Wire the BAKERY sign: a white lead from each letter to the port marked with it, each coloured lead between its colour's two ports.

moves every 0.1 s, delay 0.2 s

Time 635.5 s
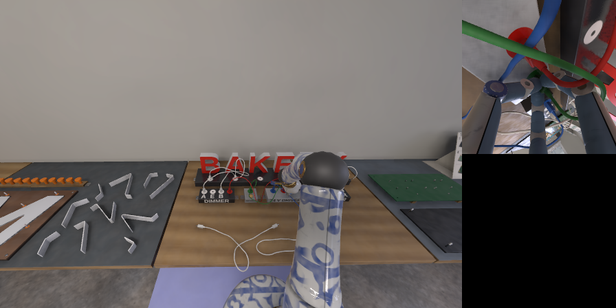C535 R587667398545580541559439554002t500496642i511504645m489504645e550560316

hold
hold
hold
hold
hold
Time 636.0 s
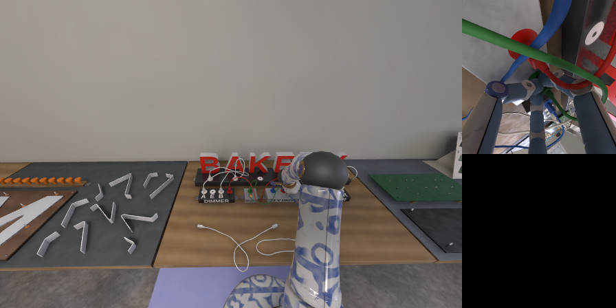C535 R587667398545580541559440554000t500498641i511502645m489502645e550560316

Ri475489483
Rt500506496i478491486m522491486
R502501501t500496501i490498494m510498494
Rt500485505i503506500m498505500
R501501501t500483506i507508502m493508502
R501500501t500482505i508509502m492509502
Rt500489503i507509502m494508502
Rt500490503i502503501m498503501
R499502499t500491503m501500500
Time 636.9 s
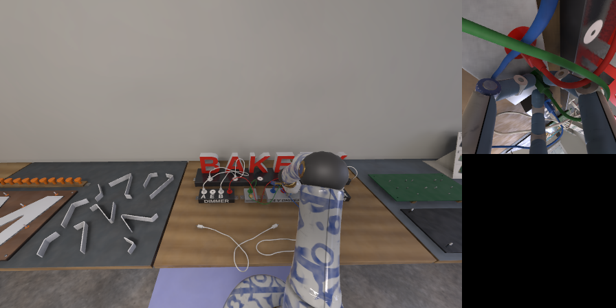C535 R588667398545580541559439554021t500484645i517509646m483509646e550560315

R498501499t500490504
R497499498t500490504m501499500
R496496496t500490504
R494492494t500491503
R491485492
